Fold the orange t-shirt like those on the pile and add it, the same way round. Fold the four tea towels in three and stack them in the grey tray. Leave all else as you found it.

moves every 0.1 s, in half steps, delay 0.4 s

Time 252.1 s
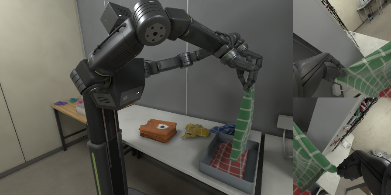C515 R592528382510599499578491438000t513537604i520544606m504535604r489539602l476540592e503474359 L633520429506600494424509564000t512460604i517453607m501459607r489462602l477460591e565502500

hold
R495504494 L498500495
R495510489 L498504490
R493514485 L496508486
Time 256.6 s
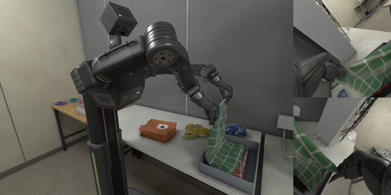C515 R569569397510600499578492438000t513538604i520544606m504535604r489539602l476540592e510489357 L610561444506600494424509564000t512460604i517453607m501459607r489462602l477460591e551516527

R498508496 L497506499
R500516496e506526493 L498516496
R505526491 L504526494
R510530489 L510530489
R514534483e507540490 L515534485
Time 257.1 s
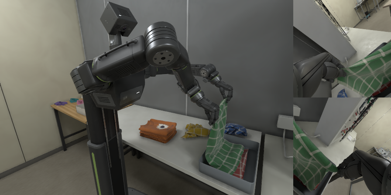C515 R569569397510600499578492438000t513538604i520544606m504535604r489539602l476540592e510489357 L610561444506600494424509564000t512460604i517453607m501459607r489462602l477460591e551516527

R518538481e507544490 L518536481e519506474
R524540474e508546494 L522540475
R527542473e507542497 L529540472
R530546469 L532544468
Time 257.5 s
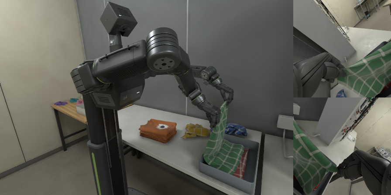C515 R570574396509600499578492438000t513538604i520544606m504535604r489539602l476540592e510493356 L611565443506600494424508564000t512460604i517453607m501459607r489462602l477460591e552517526

R534546467e504548494 L534546467
R536548467t502517493i497487495m500498498e501562488 L534546467
R536548467499500498500t502520491i496485494m500497498e501572487 L534546467e517516464
R533548466t502523489i496484493e499574487 L534546467e523522448
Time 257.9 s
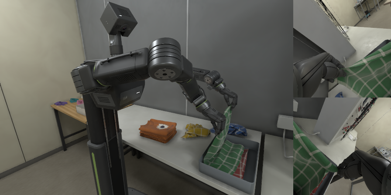C515 R576581391509600499578492438000t513538604i520544606m504535604r489539602l476540592e512501355 L616573439506600494424508564000t512460604i517453607m501459607r489462602l477460591e556519520

R533548466t503524488i494484493m501496497e498566495 L534546467
R533546466t504523487i495485493m502494496e497564499 L534546467
R534546467t505523487i497483492e497566503 L534546467
R531544471i497483492 L531544471
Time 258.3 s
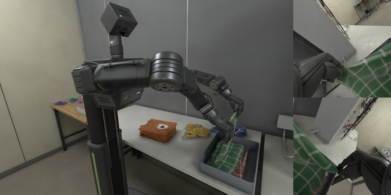C515 R582589386509600499578492438000t512543603i521541605m503536605r489539602l476540592e512511353 L622581434506600494424508564000t512460604i517453607m501459607r489462602l477460591e560523512

R527542473t505520488 L527540473
R523538477 L523536477
R518534481t505518489 L518534481
R513530485t502489504i500503501m501504500r500504500l500502500 L513530485
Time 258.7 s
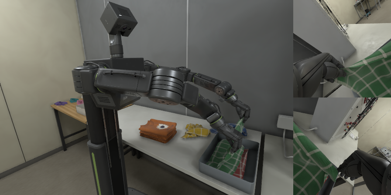C515 R588597381509600499578492438000t511547601i518539605m502538605r489539602l476540592e512521353 L628588429506600494424508564000t512460604i517453607m501459607r489462602l477460591e563527504

R509526490l500504500 L509526490
R504518494r500503500 L504518494
Rt502498501i499497499m501500500
R497502499t501499500i499496499
